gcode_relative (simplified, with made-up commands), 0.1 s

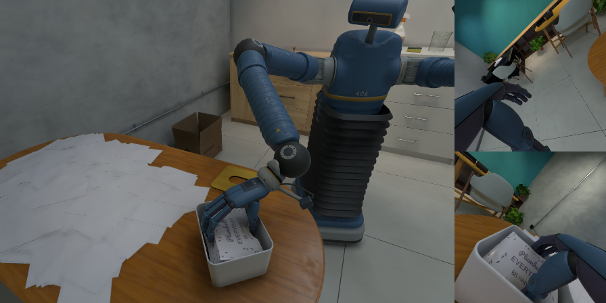R 972 -580 63, 21 -28 -94, 39 -86 34, 98, tips 15 -16 142, 23 97 142, 6 97 142, -11 98 138. L 882 -70 373, 0 0 -100, -100 0 0, 116, tips 15 27 139, 23 -111 142, 6 -111 142, -10 -112 137. Camera 1361 -536 537, -85 -11 -52, -11 99 -2

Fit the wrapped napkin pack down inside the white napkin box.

T1 G91 G1 X-0.2 Y0.2 Z1.5 A0.0 B0.0 C0.0 S101.3
T1 M100 (thumb) 0.3 2.1 0.3
